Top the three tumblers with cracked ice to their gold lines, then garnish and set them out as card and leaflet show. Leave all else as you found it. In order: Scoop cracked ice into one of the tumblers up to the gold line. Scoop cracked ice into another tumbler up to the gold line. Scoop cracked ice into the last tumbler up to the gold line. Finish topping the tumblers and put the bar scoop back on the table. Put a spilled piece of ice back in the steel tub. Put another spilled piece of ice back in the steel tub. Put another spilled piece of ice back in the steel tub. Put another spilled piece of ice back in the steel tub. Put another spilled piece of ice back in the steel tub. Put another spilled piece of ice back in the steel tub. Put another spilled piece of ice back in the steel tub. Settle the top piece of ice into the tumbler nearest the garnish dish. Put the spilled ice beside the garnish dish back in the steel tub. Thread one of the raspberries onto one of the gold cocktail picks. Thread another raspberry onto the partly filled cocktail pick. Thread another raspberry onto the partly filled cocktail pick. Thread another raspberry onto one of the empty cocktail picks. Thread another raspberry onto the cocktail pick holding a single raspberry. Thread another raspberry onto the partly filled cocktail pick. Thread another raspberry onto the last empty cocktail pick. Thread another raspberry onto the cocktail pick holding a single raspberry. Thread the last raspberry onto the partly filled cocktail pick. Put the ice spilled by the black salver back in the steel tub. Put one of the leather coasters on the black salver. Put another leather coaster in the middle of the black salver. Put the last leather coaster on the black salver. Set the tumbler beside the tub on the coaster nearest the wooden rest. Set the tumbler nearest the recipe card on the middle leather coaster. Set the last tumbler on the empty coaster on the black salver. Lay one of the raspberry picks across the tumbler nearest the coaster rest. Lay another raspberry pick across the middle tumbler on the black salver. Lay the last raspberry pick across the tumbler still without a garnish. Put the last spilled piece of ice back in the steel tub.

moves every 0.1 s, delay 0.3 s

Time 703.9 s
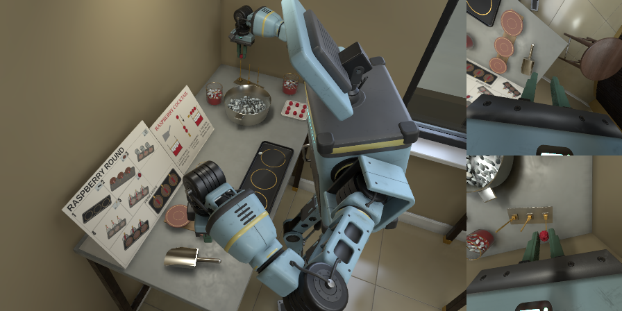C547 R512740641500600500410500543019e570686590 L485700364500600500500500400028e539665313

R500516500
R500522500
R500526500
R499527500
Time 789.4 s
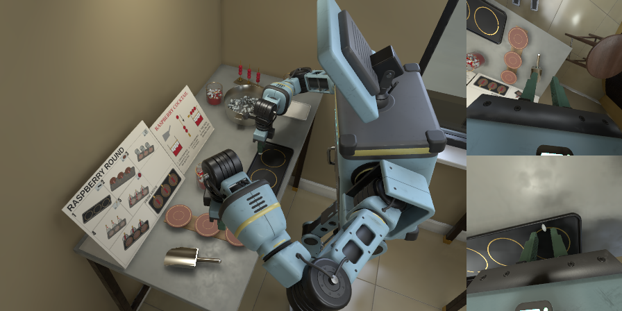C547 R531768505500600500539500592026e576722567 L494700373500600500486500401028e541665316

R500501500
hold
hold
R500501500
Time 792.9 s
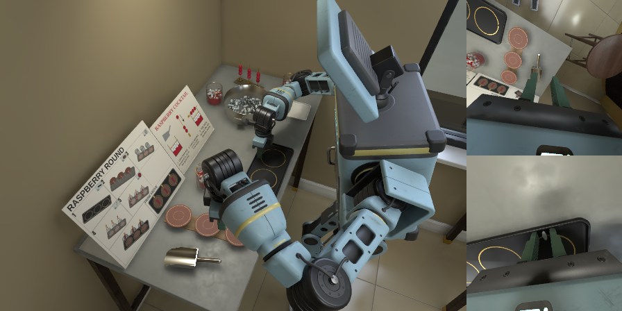C547 R531775505500600500539500592023e578725566 L494700373500600500486500401028e542665316

R500500500500500500497
hold
R500500500500500500497
hold
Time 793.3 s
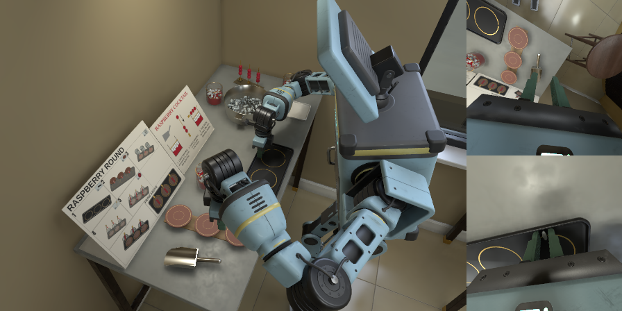C547 R531775505500600500539500592017e578725566 L494700373500600500486500401028e542665316

R500500500500500500497
hold
hold
hold
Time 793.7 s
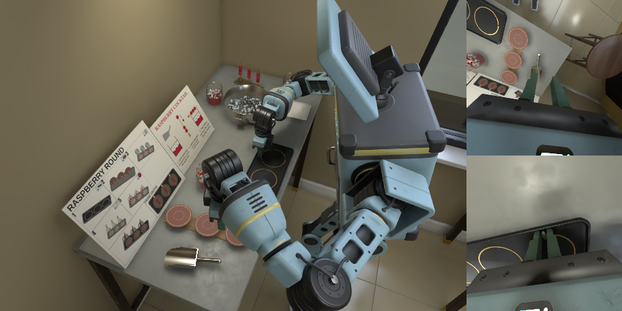C547 R531775505500600500539500592012e578725566 L494700373500600500486500401028e542665316

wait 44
R500495500
R500489501
R498481504
R497475509499500500500
R495473521499500501500
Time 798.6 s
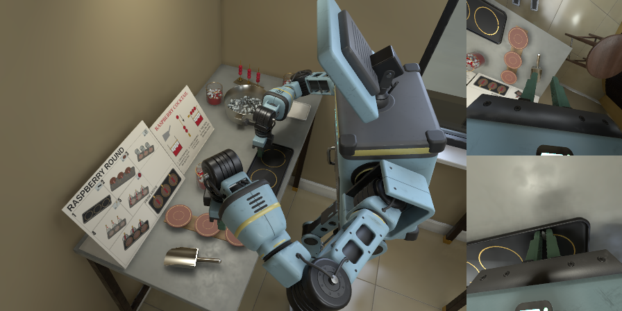C547 R531775505500600500539500592010e577724566 L494700373500600500486500401028e541665316

R494473532498500501500
R493475540498501501500
R491476545499500501500
R491478548499500501500
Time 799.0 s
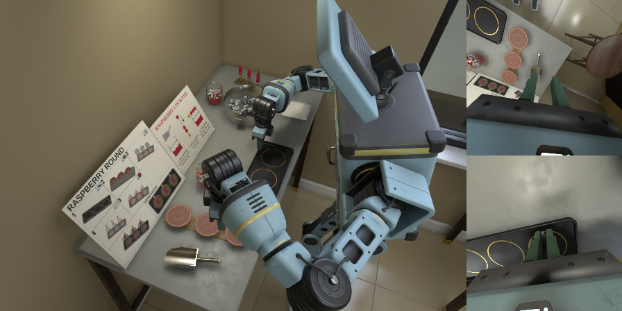C547 R529765510499600500539501592010e578719570 L494700373500600500486500401028e542665316

R492480549
R493483550
R492487550500500499500
R492494551501500498500
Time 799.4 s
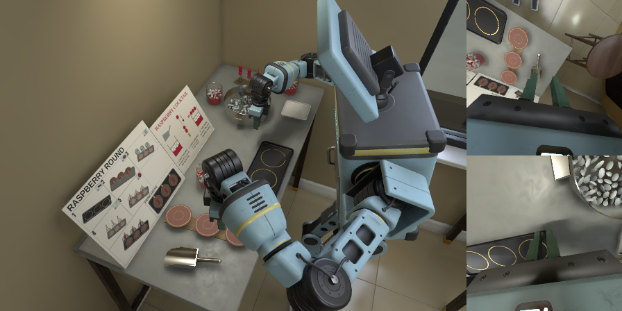C547 R526754530497600497539504592010e587708578 L494700373500600500486500401028e542665316

R493502550
R494512540502500499500
R496520529
R498526516501500499500
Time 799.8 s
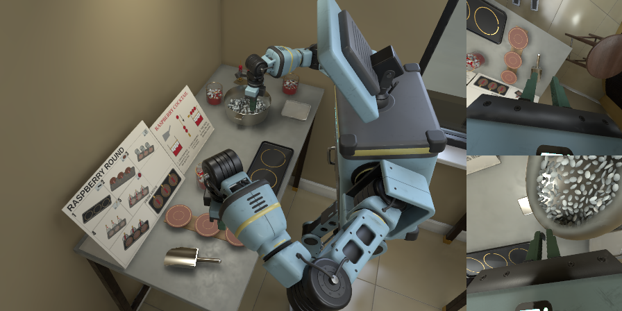C547 R522748552499600498539503592010e594701582 L494700373500600500486500401028e542665316

R499527506
R500522501
R500514500
R500507499
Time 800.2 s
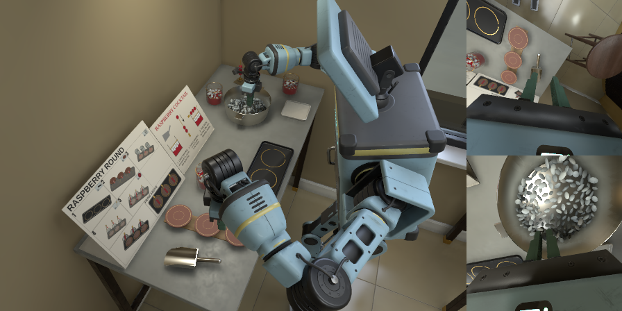C547 R521754565500600499539501592010e595702582 L494700373500600500486500401028e542665316

hold
hold
hold
hold
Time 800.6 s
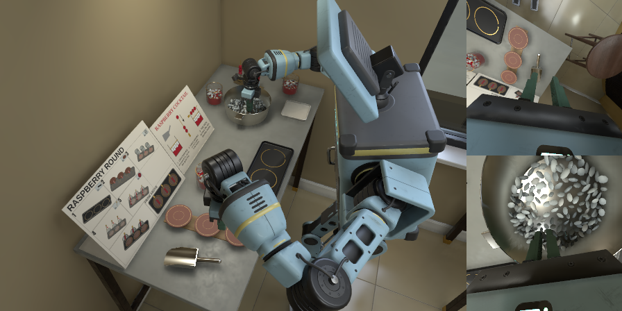C547 R521763566501600500539500592010e595704582 L494700373500600500486500401028e542665316

R500500500500500500514
hold
hold
hold
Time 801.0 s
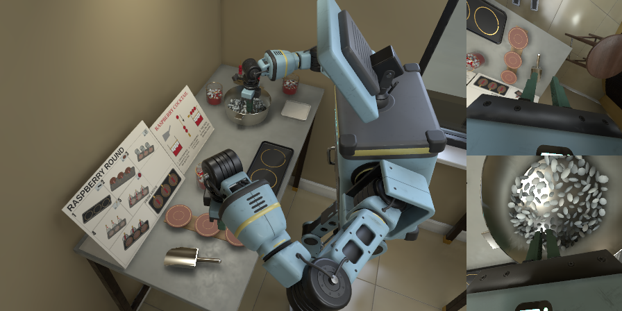C547 R521763566500600500539500592011e595704582 L494700373500600500486500401028e542665316

hold
hold
hold
hold
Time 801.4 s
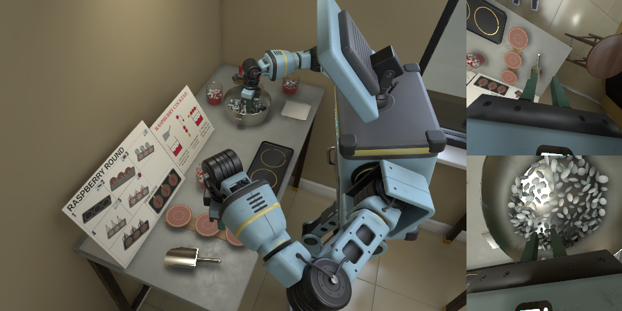C547 R521763566500600500539500592024e595704582 L494700373500600500486500401028e541665316

hold
hold
hold
R500492500
